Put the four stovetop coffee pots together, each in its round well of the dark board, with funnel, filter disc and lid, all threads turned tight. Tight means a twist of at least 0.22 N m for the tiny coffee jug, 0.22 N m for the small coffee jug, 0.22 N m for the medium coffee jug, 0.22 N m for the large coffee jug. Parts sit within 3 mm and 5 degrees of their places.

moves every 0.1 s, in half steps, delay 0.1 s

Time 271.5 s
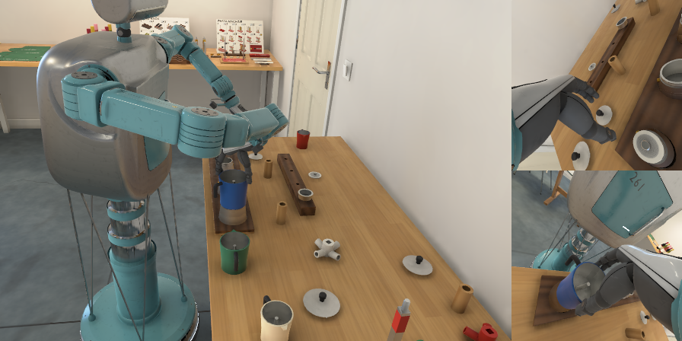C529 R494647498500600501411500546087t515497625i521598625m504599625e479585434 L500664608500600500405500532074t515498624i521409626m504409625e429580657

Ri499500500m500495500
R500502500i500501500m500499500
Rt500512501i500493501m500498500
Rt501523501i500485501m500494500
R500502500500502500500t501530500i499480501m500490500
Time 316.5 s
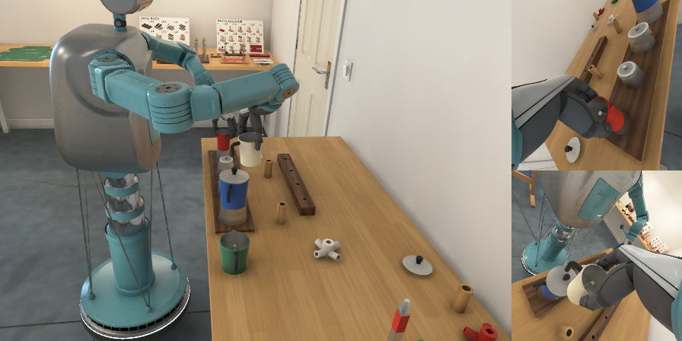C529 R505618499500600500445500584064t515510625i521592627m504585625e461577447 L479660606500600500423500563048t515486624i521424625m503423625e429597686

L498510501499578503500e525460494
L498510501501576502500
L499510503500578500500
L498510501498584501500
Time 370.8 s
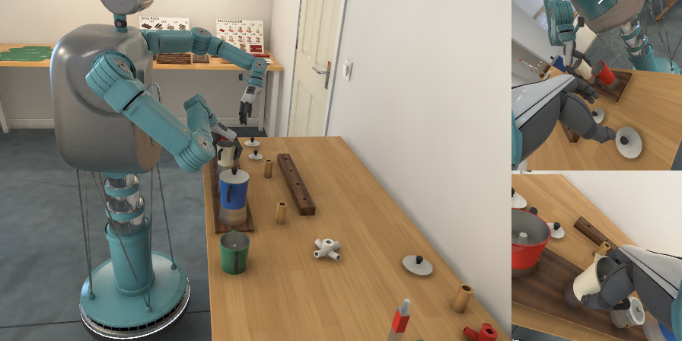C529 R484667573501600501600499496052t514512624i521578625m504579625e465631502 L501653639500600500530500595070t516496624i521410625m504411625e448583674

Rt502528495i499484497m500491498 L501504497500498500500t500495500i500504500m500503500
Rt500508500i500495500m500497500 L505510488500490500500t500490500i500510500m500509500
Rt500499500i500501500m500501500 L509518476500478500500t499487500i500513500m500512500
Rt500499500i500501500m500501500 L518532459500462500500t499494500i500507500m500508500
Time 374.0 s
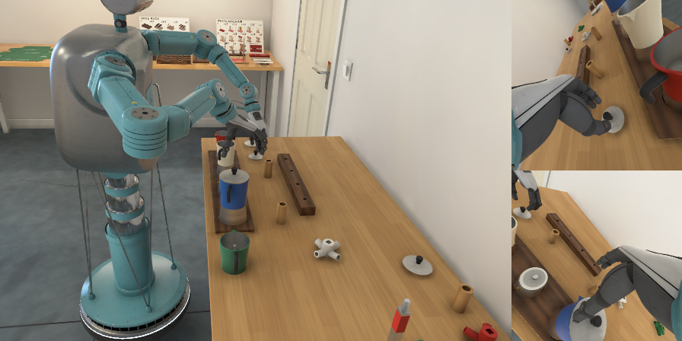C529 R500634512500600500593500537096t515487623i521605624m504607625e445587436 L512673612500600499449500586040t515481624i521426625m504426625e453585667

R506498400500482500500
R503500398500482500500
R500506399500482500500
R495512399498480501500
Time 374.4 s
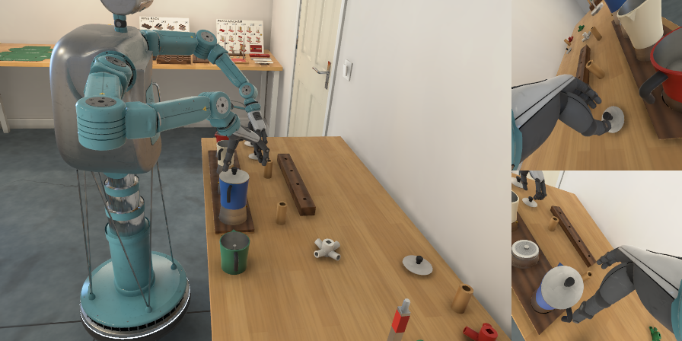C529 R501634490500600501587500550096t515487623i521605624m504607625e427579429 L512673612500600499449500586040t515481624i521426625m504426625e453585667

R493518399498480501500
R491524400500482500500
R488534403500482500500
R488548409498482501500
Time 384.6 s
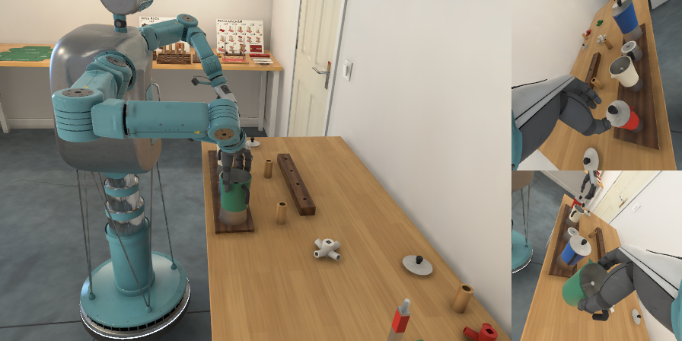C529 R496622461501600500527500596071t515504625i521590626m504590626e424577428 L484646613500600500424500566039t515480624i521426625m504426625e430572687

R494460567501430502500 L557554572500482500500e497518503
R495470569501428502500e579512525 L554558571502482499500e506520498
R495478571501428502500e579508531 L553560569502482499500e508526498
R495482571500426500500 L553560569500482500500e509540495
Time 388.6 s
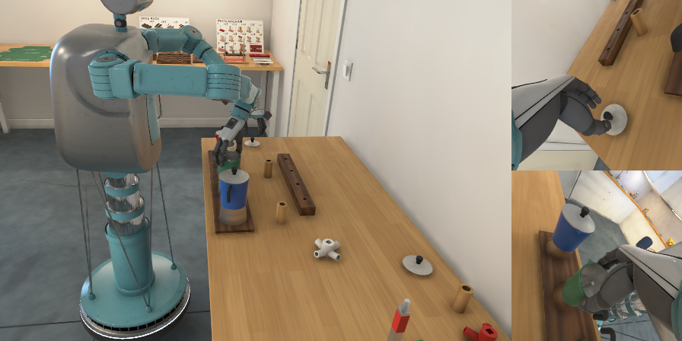C529 R489652537500600500437500422071t515504625i521590625m505590625e485577497 L509673645500600500409500541040t515480624i521426625m504426625e435584684

R500500500
hold
R500500500500502500500t500514500i499491500m501495500
R500502500500510500500t501523499i499486500m501492500
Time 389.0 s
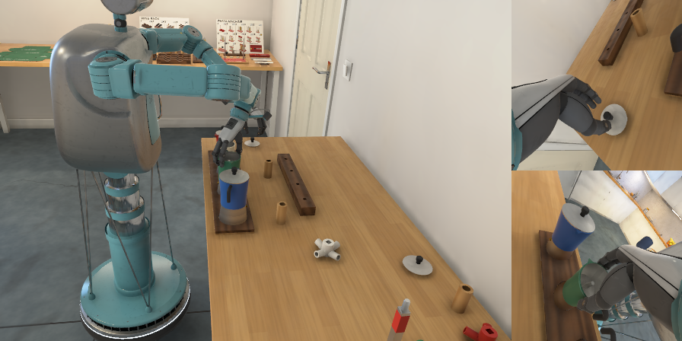C529 R489652537500600500437500423071t516504624i521590625m504590625e485577497 L509673645500600500409500541040t515480624i521426625m504426625e435584684

R500504500500522500500t501528497i499483499m500491499
R500506500500536500500t501529497i499482499m500490499e499504490
R500506500500552500500
R499508498502578499500
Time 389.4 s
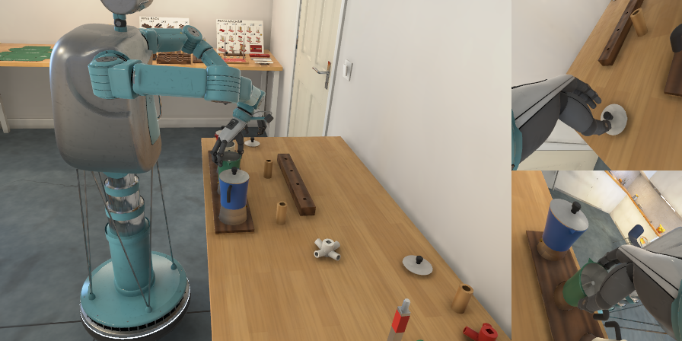C529 R489652537500600500422500437070t516505624i521589625m504590625e485577495 L509673645500600500409500541040t515480624i521426625m504426625e435584684

R499510498502602499500e493514444
R500512500500612500500e484506430
R500512500500614500500e480508423
R500512500500614500500e470506413
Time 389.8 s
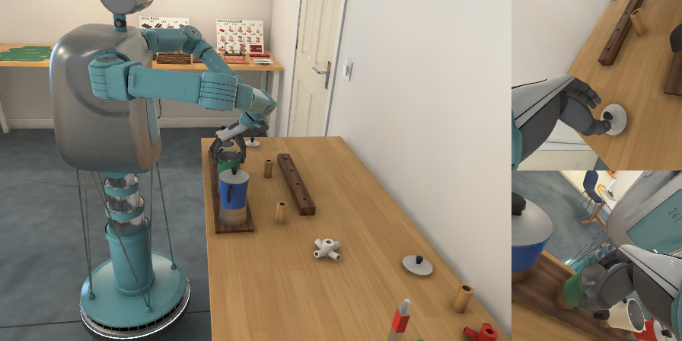C529 R489653536501600500400501506070t516505624i521590625m504590625e483579484 L509673645500600500409500541040t515480624i521426625m504426625e435584684

R498512501502612499500e463502411
R500512500502612499500e455496411
R500512500500612500500e454490422
R500512500500604500500e460482439
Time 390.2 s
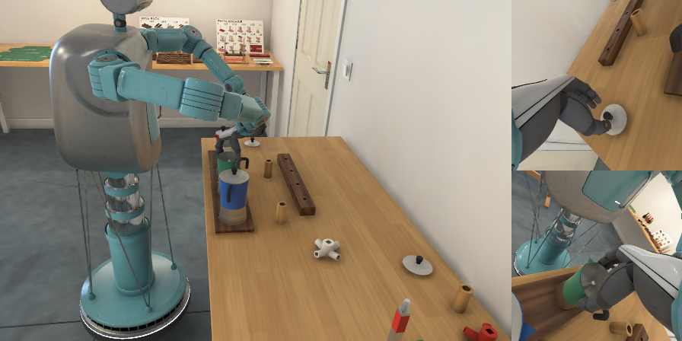C529 R488653536501600500438501578070t516505624i521589625m504589625e475578465 L509672645500600500409500541040t515480624i521426625m504426625e435584684

R500512500500594500500e468470458
R502512499500580500500e481460481
R502512499502564499500e494456500
R500512500501550502500e496472501 Le498504501
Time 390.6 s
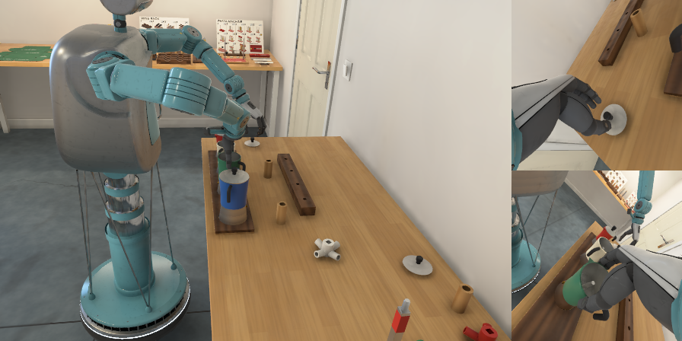C529 R488653537501600500503500600070t516505624i521589625m504589625e468568455 L509673645500600500409500541040t515480624i521426625m504426625e435584684

R500512500501546502500e494502494 Le499500498
R498512501500546500500e491526484
R498512501500552500500e486552475 Le502498499
R500512500501564502500
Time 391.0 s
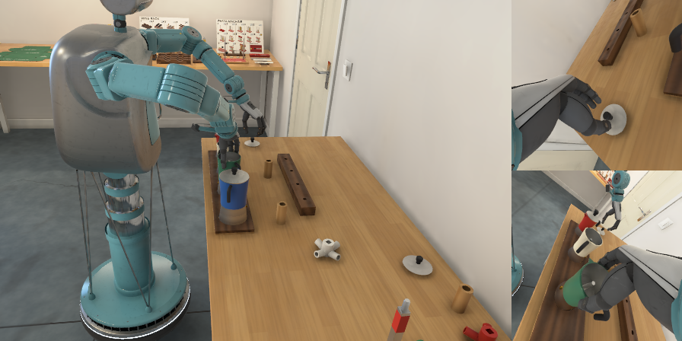C529 R488653537501600499532500595069t515505624i521589625m504589625e466569454 L509673645500600500409500541040t515480624i521426625m504426625e435585684

R502512499500572500500
R502512499500584500500
R504512499500600500500e529554539
R504512499500612500500e551548568
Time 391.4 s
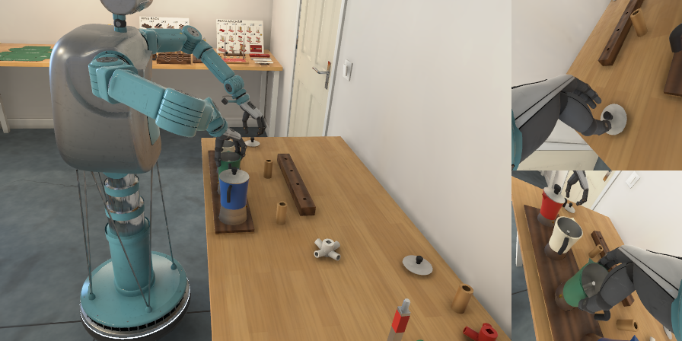C529 R488653537500600500579500562069t515505624i521589625m504589625e465581451 L509673645500600500409500541040t515480624i521426625m504426625e435584684

R504512499500614500500e558548591
R504512499500614500500e553552601
R502512499498614501500e544548606
R500510500498588501500e532524586
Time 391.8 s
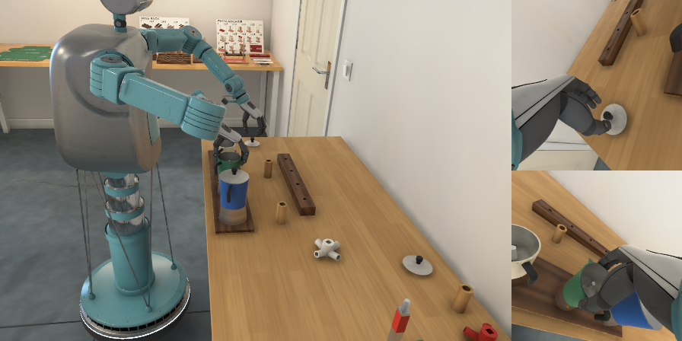C529 R489653537500600501596500472070t515504624i521588625m504589625e478593473 L509672645500600500409500541040t515480624i521426625m504426625e435584684

R500510500498544501500e516506543
hold
R499510498
hold
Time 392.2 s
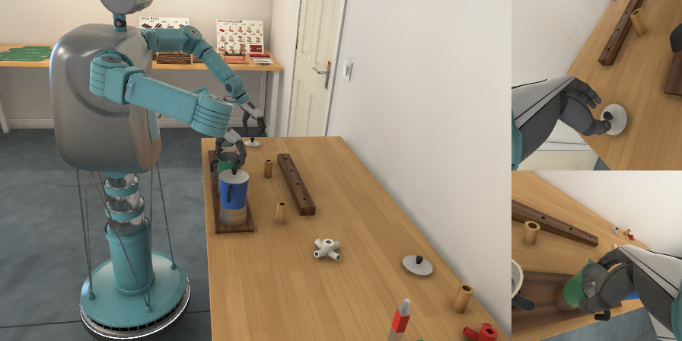C529 R489653538500600500589500454070t514504624i521588625m504589625e480593479 L509673645500600500409500541040t515480624i521426625m504426625e435584684

R499508498t501515500i500491500m500495500
R499502498t500501500i500500501m500499500e503490503
R499500498t500499500i500501500m500501500e503486503
R500500500t500499500i500501500m500502500
Rt500499500i500502500m500502500
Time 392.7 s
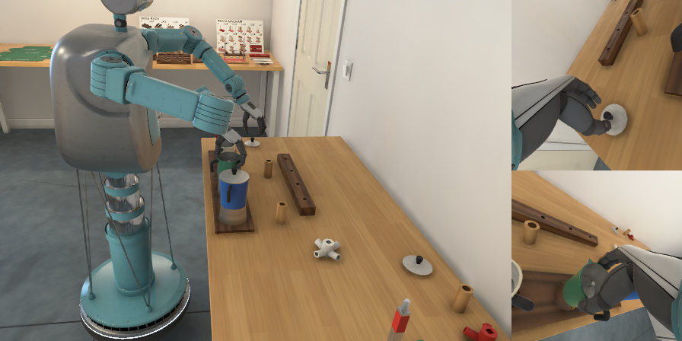C529 R489653537499600500589500454074t515502624i521590625m504591625e480591479 L509673645500600500409500541040t515480624i521426625m504426625e435584684

R500498500t500498500i500503500m500503500
R500492500t500492500i500508500m500508500
R500480500t500493500m500507500
R499472498500496500500t500496500m500504500
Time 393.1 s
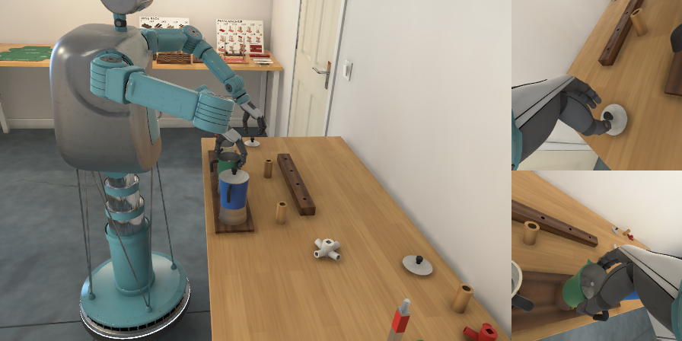C529 R489651537499600500589500454088t515495624i521598625m504597625e480590479 L509673645500600500409500541040t515480624i521426625m504426625e435584684

R499470496500488500500i500501500
R499474498500474500500t501501500
R500486500500458500500
R500494500500436500500e477470442
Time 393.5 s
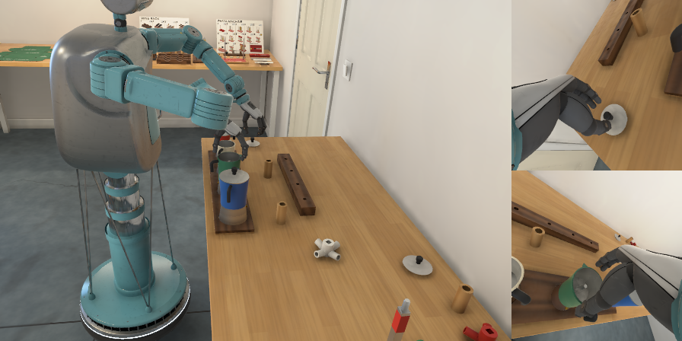C529 R489646537500600500596500472089t515495624i521599625m504598625e479586474 L509673645500600500409500541040t515480624i521426625m504426625e435584684

R499500498500410500500
R499500498500392500500
R497500499500386500500e434468404
R498500501502392499500
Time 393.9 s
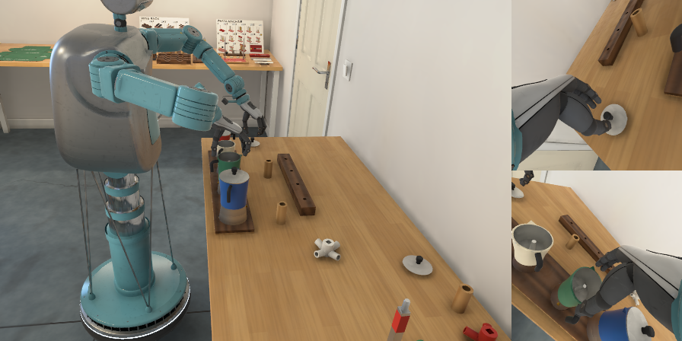C529 R488646537500600498589501545088t515495624i521599625m504598625e468579455 L509673645500600500409500541040t515480624i521426625m504426625e435584684

R500500500503406501500
R502500499501416502500
R502498499501424502500e496462499
R502498499502432499500
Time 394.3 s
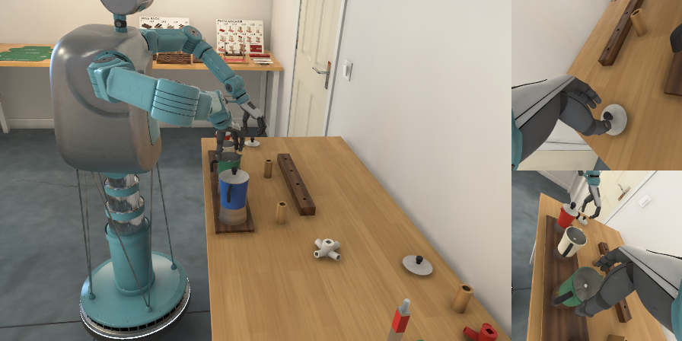C529 R488646537500600499549501587088t515495624i521599625m504598625e463575449 L509673645500600500409500541040t515480624i521426625m504426625e435584684

R502500499502438499500e507488510
R502500499500438500500e508524506
R500500500500428500500e514552510
R500502500500418500500e521558519
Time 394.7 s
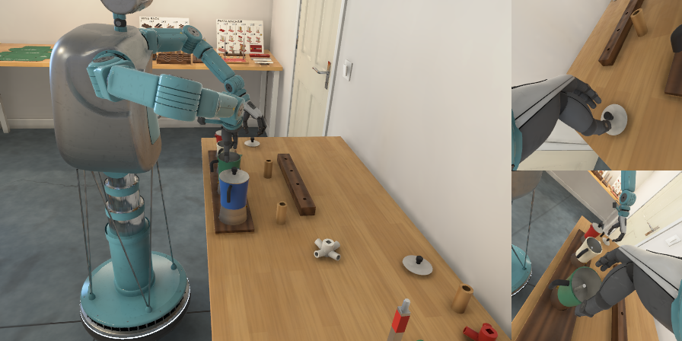C529 R489645537500600499504501600088t515495624i521599625m504598625e464573450 L509672645500600500409500541040t515480624i521426625m504426625e435584684

R500500500500410500500
R498500501500398500500
R498500501500390500500e553512575
R501500502500386500500
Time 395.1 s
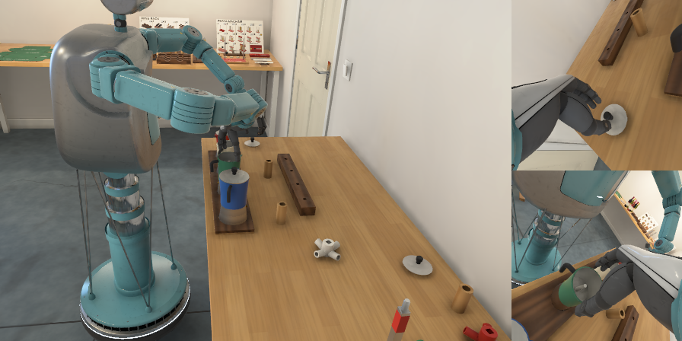C529 R488646536500600500437500578088t515495624i521599625m504598625e471582458 L509673645500600500409500541040t515480624i521426625m504426625e435584684

R503500501500386500500e548500592
R500502500499386498500
R500500500499384498500e532484588
R502500499497384499500
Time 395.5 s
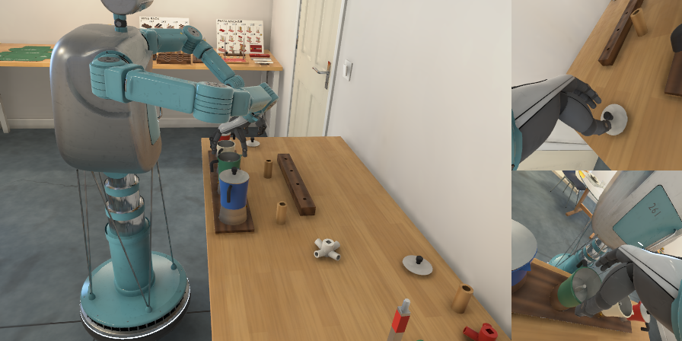C529 R488646537500600502400500493088t515495624i521599625m504598625e482582481 L509673645500600500409500541040t515480624i521426625m504426625e435584684

R502500499497386497500e517482572
R500502500499386496500e511466562
R500500500499386498500e508460550
R502500499500386500500e503452543
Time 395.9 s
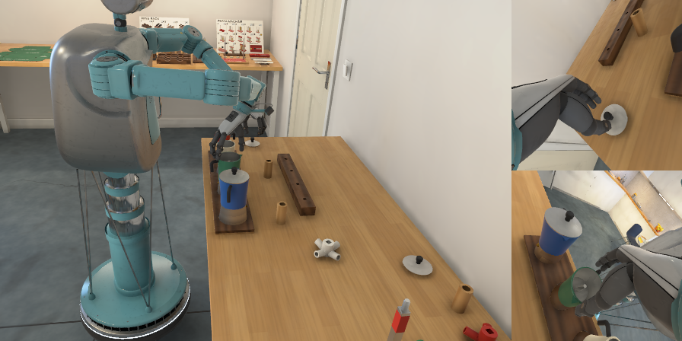C529 R488646537500600501440501420088t515495624i521599625m504598625e485576495 L509673645500600500409500541040t515480624i521426625m504426625e435584684

R502500499500404500500e499454530
R500498500500448500500
hold
R500502500500500500500
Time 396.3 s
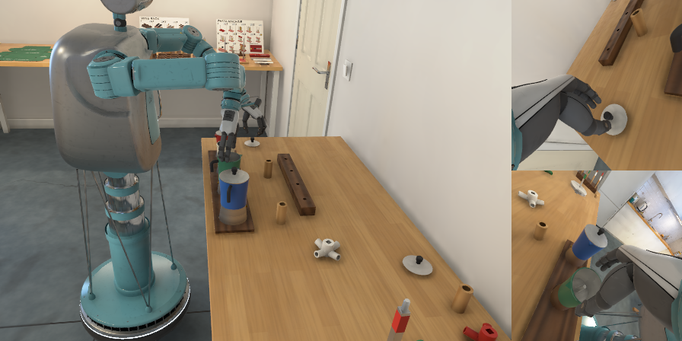C529 R489645537499600501481500402088t515495624i521599625m504598625e485570498 L509673645500600500409500541040t515480624i521426625m504426625e435584684

hold
R500506500t500506500i500495500m500495500
R500518500
R501530502t500506500i500495500m500495500
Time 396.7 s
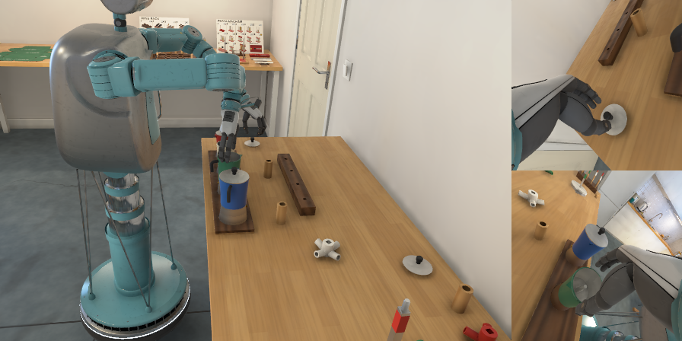C529 R489647537500600500481500402082t516498624i521596625m504596625e485570499 L509673645500600500409500541040t515480624i521426625m504426625e435584684

R501532502t500506500i500495500m500495500
R500528500t500501500i500495500m500495500
Ri500499500m500495500
R500506500t500510500i500495500m500498500
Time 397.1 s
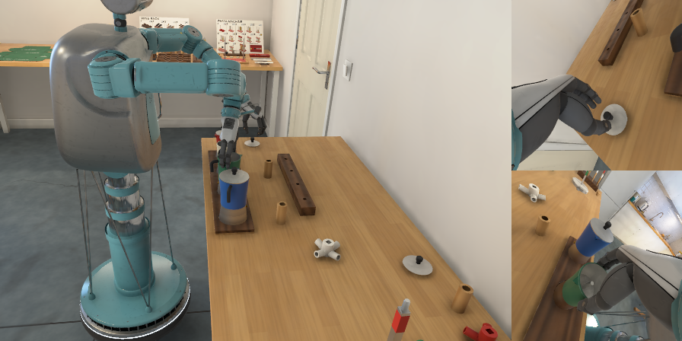C529 R489653537499600500480500402074t516502624i521591625m504591625e485574500 L509673645500600500409500541040t515480624i521426625m504426625e435584684

Rt500521500i500489501m500496500
Rt501530498i500483500m500492500
Ri499483500
R499502498500504500500t501529497i499481499m500489499
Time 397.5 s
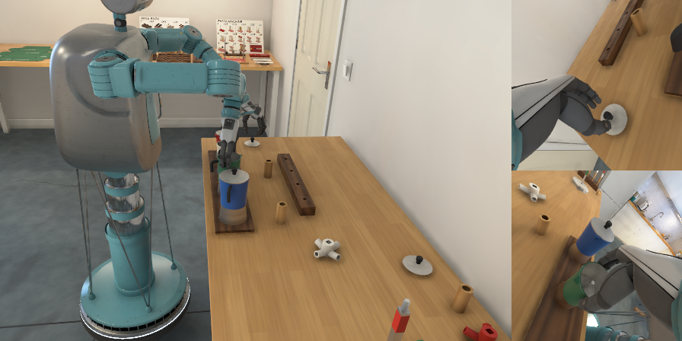C529 R489653537500600501480500402070t516505624i521590625m504590625e485575500 L509673645500600500409500541040t515480624i521426625m504426625e435584684

R499508498500512500500
R500512500500524500500
R498512501500540500500
R498512501500562500500e501518489
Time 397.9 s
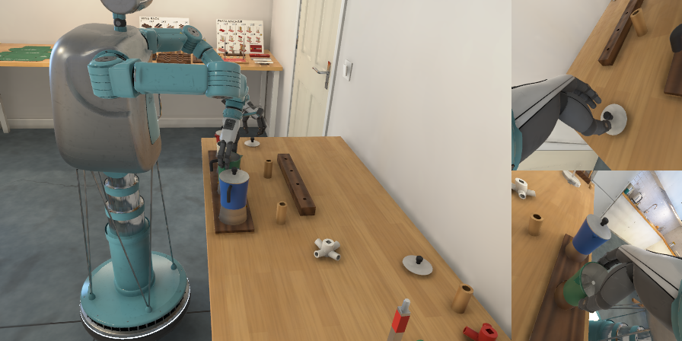C529 R489653537500600500463500407070t515505624i521590625m504590625e485576499 L509673645500600500409500541040t515480624i521426625m504426625e435584684

R499512498500588500500e500518479
R500512500501608502500e497522463
R498512501501616502500e492522448
R498512501500618500500e487518433
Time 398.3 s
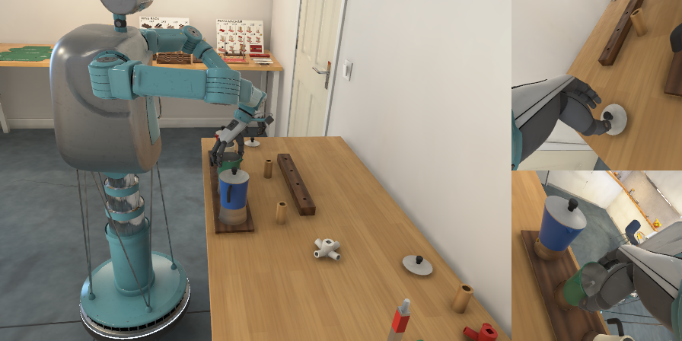C529 R489653537500600500415500447070t515505624i521590625m504590625e485579495 L509673645500600500409500541040t515480624i521426625m504426625e435584684

R498512501500618500500e481514420
R499512503500618500500e474510412
R501512502503618501500e467506408
R501512502503618501500e460500408
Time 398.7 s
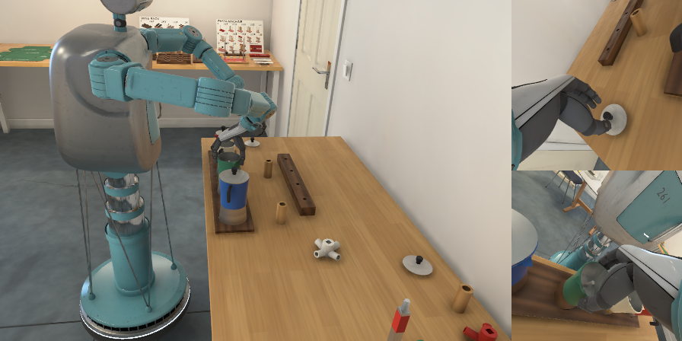C529 R489653537501600500405501531070t516505624i522590625m504590625e481581479 L509673645500600500409500541040t515480624i521426625m504426625e435584684

R500512500500618500500e456494413
R501512502500612500500e452488421
R503512501503600501500e461482443
R502512499502590499500
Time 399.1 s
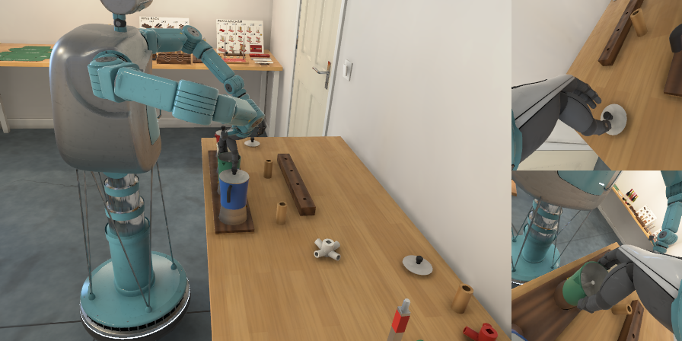C529 R488653537501600499467501594070t516505624i522589625m504589625e470577457 L509672645500600500409500541040t515480624i521426625m504426625e435584684

R502512499500578500500
R502510499501564502500 L503500501
R500510500501556502500e491492490
R498512501501552502500e485530480
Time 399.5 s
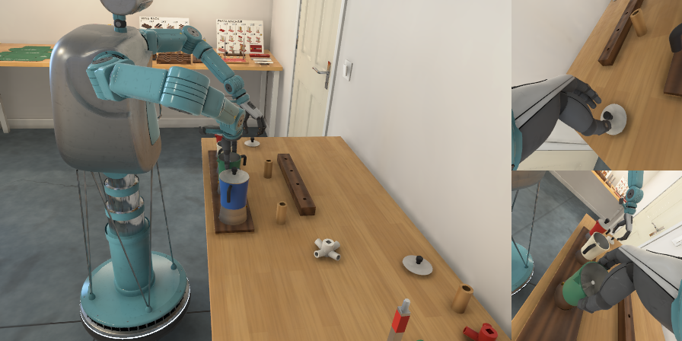C529 R488653537500600499512501599070t516505624i522589625m504589625e468570455 L509673645500600500409500541040t515480624i521426625m504426625e435584684

R500512500500552500500m501491500e481554473
R501512497500562500500
R501512497500574500500
R504512499500582500500
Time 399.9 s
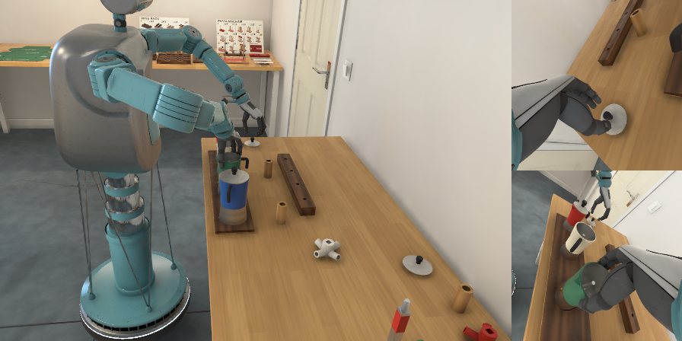C529 R488654537500600499552501585070t514505624i522589625m504590625e464578450 L509673645500600500409500541040t515480624i521426625m504426625e435584684

R504512499500596500500
R504512499500610500500e545552561
R504512499500618500500e557552587
R503512497500620500500e554556603
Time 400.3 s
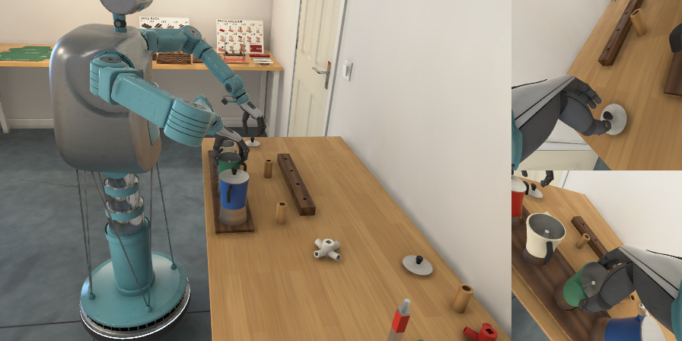C529 R488654538499600500598501517070t514505624i522589625m504589625e472591461 L509673645500600500409500541040t515480624i521426625m504426625e435584684

R501512497498620501500e547548609
R501512497498610501500t503529497i498483500e542516606
R499510498497568499500e526498569
R499510496497526499500e510498526
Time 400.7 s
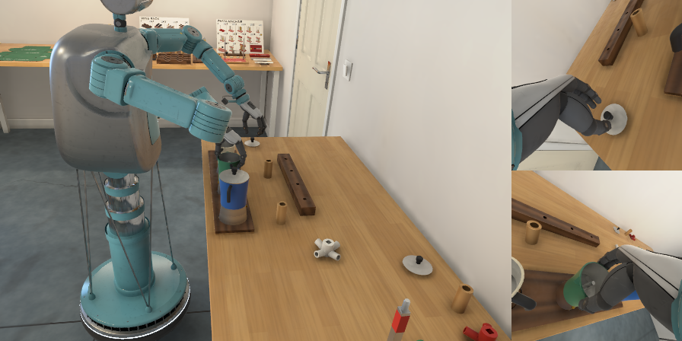C529 R489654538500600501585500447070t515505624i521589625m504590625e480595480 L509673645500600500409500541040t515480624i521426625m504426625e435584684

R501510496498506501500
hold
Rt502522499i499487500m501493499
R501504497t500508500i500496500m500498500
R501498497t500499500i500501500m500501500e503488501
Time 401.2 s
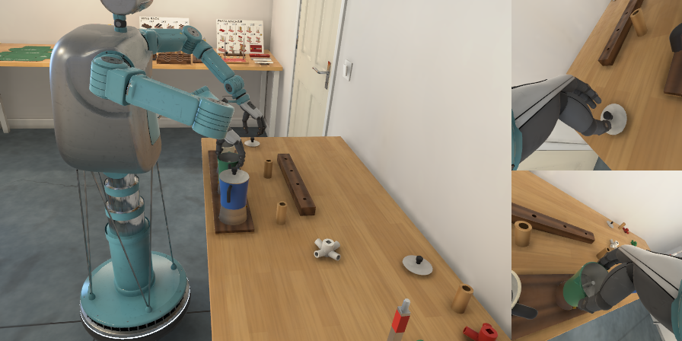C529 R489654538500600500584500445070t516505624i521589625m504589625e480595481 L509673645500600500409500541040t515480624i521426625m504426625e435584684

R499496498t500499500i500501500m500501500e503486501
Rt500499500i500502500m500502500e503492501
R500498500t500499500i500502500m500503500
R502496499t500494500i500506500m500506500
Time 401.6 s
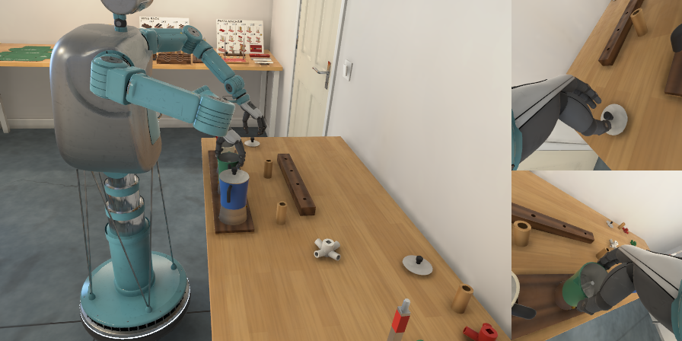C529 R489653537500600500584500445075t516502624i521591625m504591625e481593481 L509673645500600500409500541040t515480624i521426625m504426625e435584684

R500486500t499491500i500507500m500507500
R500476500t499494500i500505500m500504500
R501470497498492501500t500499500m500502500
R501472496498482501500
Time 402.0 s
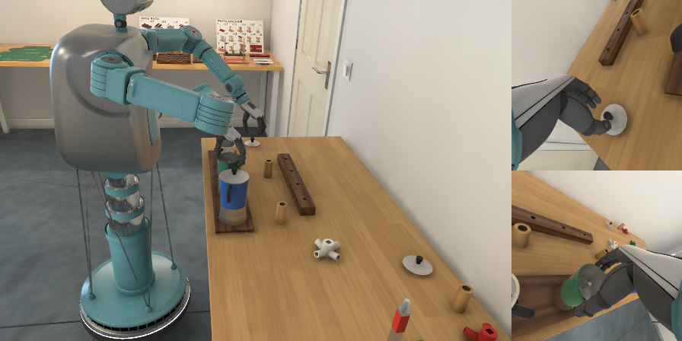C529 R489649537500600500584500446090t515494624i522599625m504598625e481591480 L509673645500600500409500541040t515480624i521426625m504426625e435584684

R499482498500466500500t500501500
R500490500500448500500
R500496500501422502500e472466433
R500500500501400502500
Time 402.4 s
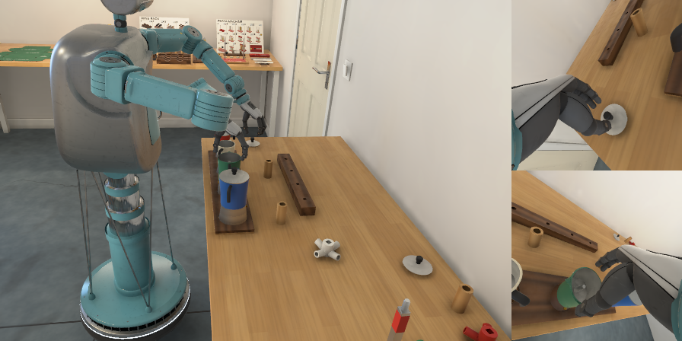C529 R489646537500600499595500468089t515495624i522599625m504598625e479587475 L509673645500600500409500541040t515480624i521426625m504426625e435584684

R499500498500390500500
R497500499502388499500e432472404
R499500498502394499500
R499500498501402502500
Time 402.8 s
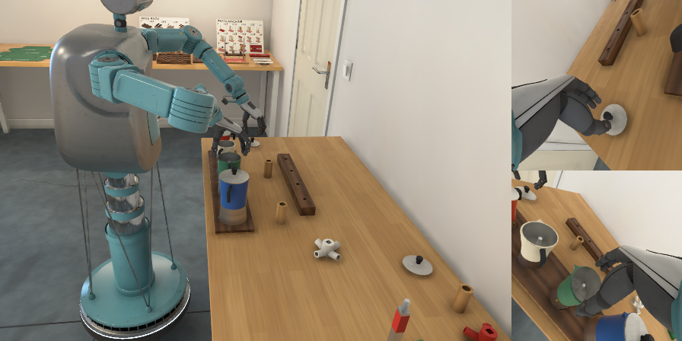C529 R488646537500600498590501544089t515495624i522599625m504598625e468580455 L509673645500600500409500541040t515480624i521426625m504426625e435584684

R500500500501414502500e479462479
R503500501503428501500
R502500499502436499500
R502500499502438499500
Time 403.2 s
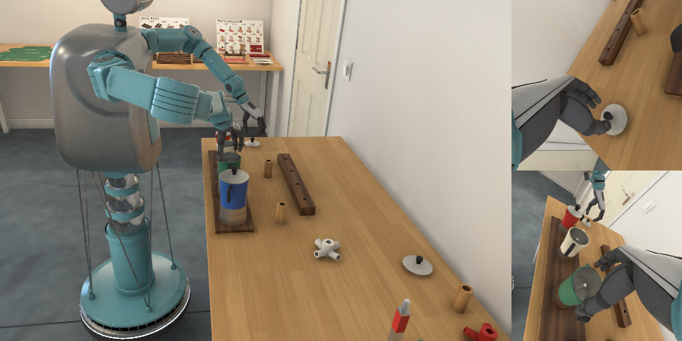C529 R488646537500600499539501592089t515495624i522599625m504598625e463571449 L509673645500600500409500541040t515480624i521426625m504426625e435584684

R504500499500436500500e512512511
R502500499500434500500e511546507
R498500501500432500500e514558512
R498500501500422500500
